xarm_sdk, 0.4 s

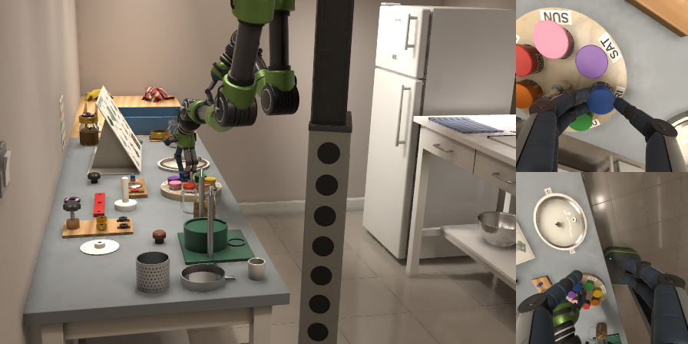R 277 -417 262, 0 0 -100, -98 -18 0, 56, tips 0 -37 145, 12 36 147, -12 36 146. L 372 -220 57, -1 1 -100, 67 -74 -1, 32, tips 0 25 144, 12 -24 146, -12 -24 146. Base. Camera -129 1826 665, 12 -95 -28, -99 -13 3
right.set_servo_cartesian([276.7, -417.4, 261.9, 180.0, 0.2, -79.8])
right.set_gripper_position(377)
right.move_thumb(0.0, -36.9, 145.3)
right.move_index(11.5, 36.1, 146.7)
right.move_middle(-11.5, 36.1, 146.4)
left.set_servo_cartesian([371.7, -219.7, 56.7, -179.5, -0.1, 42.0])
left.set_gripper_position(215)
left.move_thumb(0.0, 25.0, 144.5)
left.move_index(11.5, -23.7, 145.8)
left.move_middle(-11.5, -24.2, 145.8)
base.move(0.0, 0.0, 0.0)

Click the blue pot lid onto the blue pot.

right.set_servo_cartesian([276.7, -417.5, 262.1, 180.0, 0.1, -79.8])
right.set_gripper_position(378)
right.move_thumb(0.0, -36.2, 145.6)
right.move_index(11.5, 36.4, 146.8)
right.move_middle(-11.5, 35.8, 147.2)
left.set_servo_cartesian([370.2, -217.8, 58.1, -179.6, -0.1, 42.0])
left.set_gripper_position(118)
left.move_thumb(0.0, 1.9, 135.7)
left.move_index(11.5, -4.8, 139.9)
left.move_middle(-11.5, -5.1, 139.7)
base.move(0.1, 0.0, 0.0)
